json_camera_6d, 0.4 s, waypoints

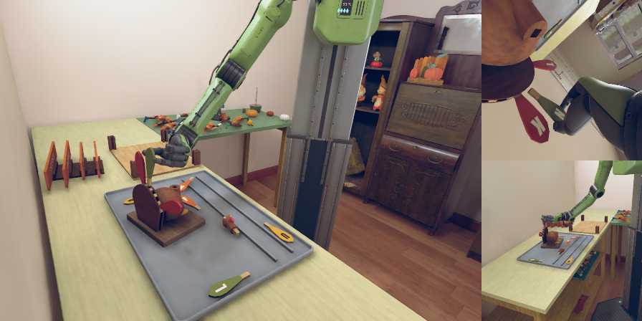R -219 -8 686, -57 3 -82, 76 41 -51, 17, tips 14 25 125, 15 68 125, 6 45 62, -10 43 56. Base. Camera 495, 6 -93 -37
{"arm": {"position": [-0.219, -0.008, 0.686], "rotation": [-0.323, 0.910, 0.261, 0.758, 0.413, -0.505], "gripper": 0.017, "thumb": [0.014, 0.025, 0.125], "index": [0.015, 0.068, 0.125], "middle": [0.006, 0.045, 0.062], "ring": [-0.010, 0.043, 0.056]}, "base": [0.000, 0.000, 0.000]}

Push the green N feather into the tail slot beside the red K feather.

{"arm": {"position": [-0.221, -0.005, 0.687], "rotation": [-0.314, 0.909, 0.273, 0.755, 0.414, -0.509], "gripper": 0.002, "thumb": [0.018, 0.050, 0.117], "index": [0.018, 0.043, 0.117], "middle": [0.006, 0.044, 0.063], "ring": [-0.010, 0.042, 0.056]}, "base": [0.000, 0.000, 0.000]}
